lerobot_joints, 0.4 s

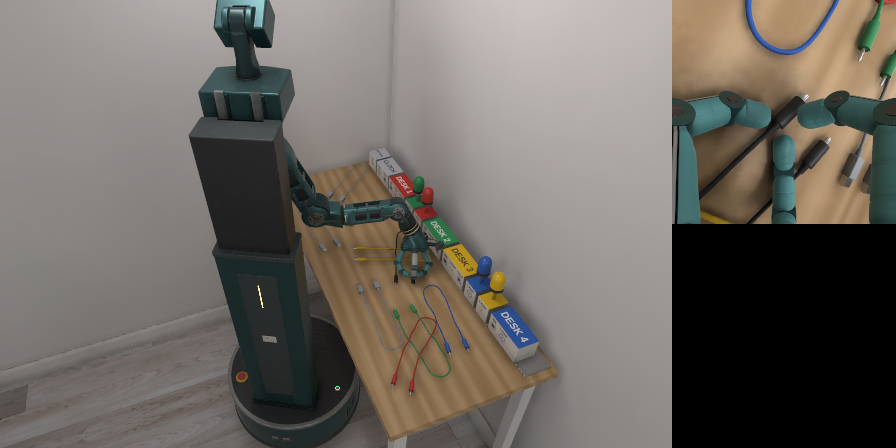R joints 78 15 78 -19 -62 152, 56 -447 9, -60 -3 -80, -45 84 30, 24, tips 0 -20 136, 18 10 136, -17 10 137. Torso joints 678. Base. Camera -1107 -418 1287, 73 14 -67, 15 -99 -4
{"j1.pos": 77.8, "j2.pos": 15.4, "j3.pos": 78.2, "j4.pos": -18.9, "j5.pos": -62.2, "j6.pos": 151.8, "grip.pos": 16, "thumb_x.pos": 0.0, "thumb_y.pos": -20.2, "thumb_z.pos": 136.2, "index_x.pos": 17.7, "index_y.pos": 10.2, "index_z.pos": 135.9, "middle_x.pos": -17.4, "middle_y.pos": 10.1, "middle_z.pos": 136.6, "t1.pos": 678.3, "forward.pos": 0.0, "left.pos": 0.0, "turn_left.pos": 0.0}

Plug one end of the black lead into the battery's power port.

{"j1.pos": 77.7, "j2.pos": 15.7, "j3.pos": 77.2, "j4.pos": -19.3, "j5.pos": -61.7, "j6.pos": 152.7, "grip.pos": 10, "thumb_x.pos": 0.0, "thumb_y.pos": -15.2, "thumb_z.pos": 136.2, "index_x.pos": 13.7, "index_y.pos": 8.2, "index_z.pos": 135.9, "middle_x.pos": -13.3, "middle_y.pos": 7.0, "middle_z.pos": 136.6, "t1.pos": 678.3, "forward.pos": 0.0, "left.pos": 0.0, "turn_left.pos": 0.0}
